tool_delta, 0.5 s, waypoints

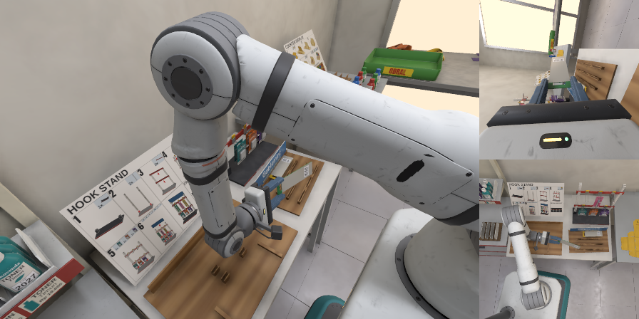R 75 489 441, 65 16 74, 7 96 -27, 45. Base. Camera 1415, -5 64 76, 100 8 0

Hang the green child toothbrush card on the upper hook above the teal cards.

R480452523482532558498
